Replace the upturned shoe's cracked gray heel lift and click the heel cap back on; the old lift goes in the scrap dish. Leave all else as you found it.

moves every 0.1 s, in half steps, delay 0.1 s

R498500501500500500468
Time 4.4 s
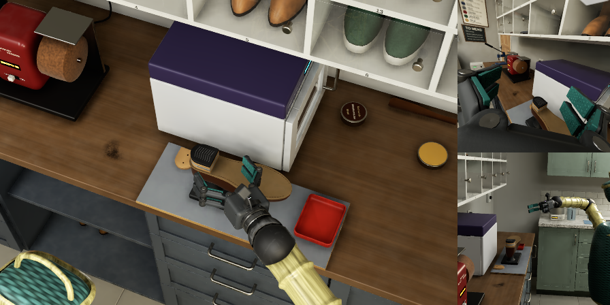C555 R483853483451512586586519547112e571863331

R498504512498496494500
R496514526493488488500
R493522540488482483500
R493524544489478479500
R489524546488476477500
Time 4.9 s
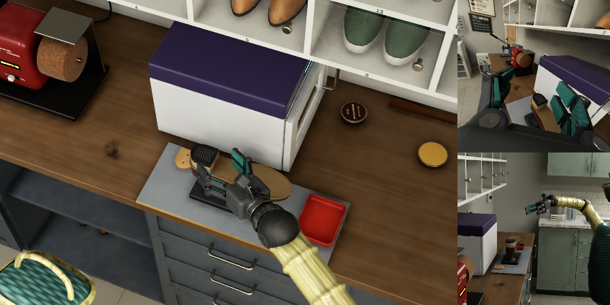C555 R482857491443524579582512556080e574865343

R490526548488476477500
R490526548488476477500
R492524547488478477500
R492524547486478478500
R492526547486478478500
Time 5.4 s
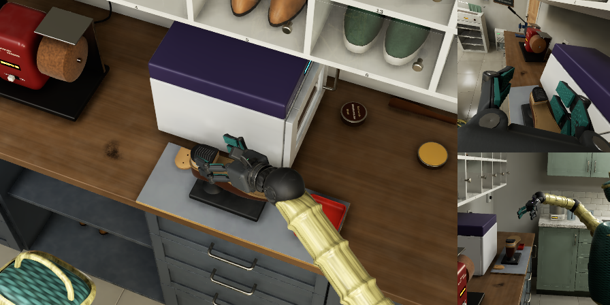C555 R480864503435546561569503572080e574863366

R492526547488476477500
R491524545488476477500
R491526545488478477500
R491526545488478477500
R490528543488478477500
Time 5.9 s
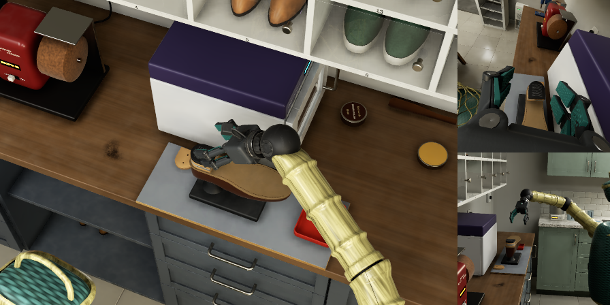C555 R478871516435566539551499586080e568859389

R489528540488478477500
R483532536490482481500
R474540535493490488500
R472544531497496493500
R474538522
